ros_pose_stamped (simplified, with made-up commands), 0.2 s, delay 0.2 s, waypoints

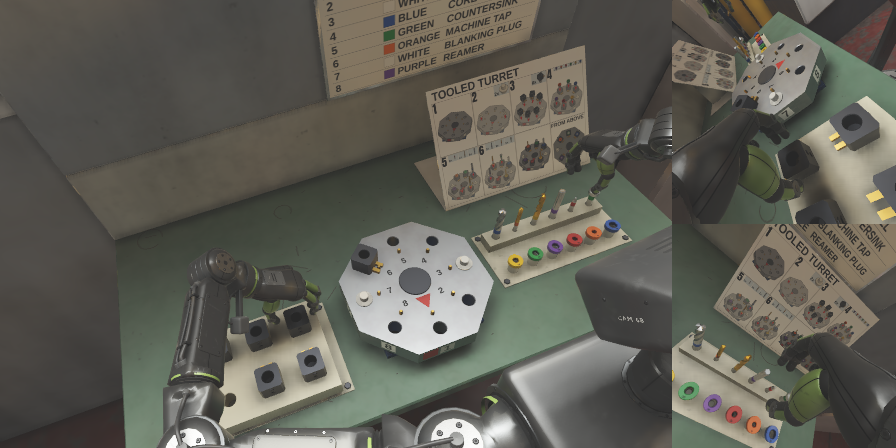R 432 -307 200, 0 0 -100, 100 0 0, 48, tips 15 15 124, 24 78 125, 6 78 125, -10 40 66, -22 39 59. L 433 339 98, 0 0 -100, 1 100 0, 59, tips 15 -9 124, 24 -84 126, 6 -84 126, -10 -41 66, -21 -39 60. Base. Camera -42 339 929, 61 -15 -78, -34 -93 -10
right_pose: {position: {x: 0.4323, y: -0.3069, z: 0.2000}, orientation: {x: -0.707, y: -0.707, z: 0.002, w: 0.001}}
right_gripper: {position: 0.0480}
right_thumb: {thumb_x: 0.0150, thumb_y: 0.0149, thumb_z: 0.1239}
right_index: {index_x: 0.0236, index_y: 0.0779, index_z: 0.1252}
right_middle: {middle_x: 0.0060, middle_y: 0.0780, middle_z: 0.1248}
right_ring: {ring_x: -0.0101, ring_y: 0.0402, ring_z: 0.0664}
right_little: {little_x: -0.0216, little_y: 0.0391, little_z: 0.0593}
left_pose: {position: {x: 0.4334, y: 0.3388, z: 0.0976}, orientation: {x: -0.006, y: -1.000, z: 0.002, w: 0.002}}
left_gripper: {position: 0.0595}
left_thumb: {thumb_x: 0.0150, thumb_y: -0.0094, thumb_z: 0.1245}
left_index: {index_x: 0.0238, index_y: -0.0837, index_z: 0.1255}
left_middle: {middle_x: 0.0059, middle_y: -0.0840, middle_z: 0.1257}
left_ring: {ring_x: -0.0100, ring_y: -0.0405, ring_z: 0.0658}
left_little: {little_x: -0.0215, little_y: -0.0391, little_z: 0.0597}
base: {forward: 0.0000, left: 0.0000, turn_left: 0.000}

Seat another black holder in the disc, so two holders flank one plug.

right_pose: {position: {x: 0.4327, y: -0.3079, z: 0.1997}, orientation: {x: -0.707, y: -0.707, z: 0.001, w: 0.001}}
right_thumb: {thumb_x: 0.0151, thumb_y: 0.0151, thumb_z: 0.1244}
right_index: {index_x: 0.0236, index_y: 0.0781, index_z: 0.1254}
right_middle: {middle_x: 0.0060, middle_y: 0.0785, middle_z: 0.1254}
right_ring: {ring_x: -0.0102, ring_y: 0.0398, ring_z: 0.0660}
right_little: {little_x: -0.0208, little_y: 0.0387, little_z: 0.0594}
left_pose: {position: {x: 0.4337, y: 0.3391, z: 0.0702}, orientation: {x: -0.006, y: -1.000, z: 0.000, w: 0.002}}
left_gripper: {position: 0.0594}
left_thumb: {thumb_x: 0.0151, thumb_y: -0.0089, thumb_z: 0.1244}
left_index: {index_x: 0.0238, index_y: -0.0841, index_z: 0.1255}
left_middle: {middle_x: 0.0059, middle_y: -0.0844, middle_z: 0.1256}
left_ring: {ring_x: -0.0100, ring_y: -0.0404, ring_z: 0.0650}
left_little: {little_x: -0.0211, little_y: -0.0391, little_z: 0.0594}
base: {forward: -0.0005, left: 0.0000, turn_left: 0.000}
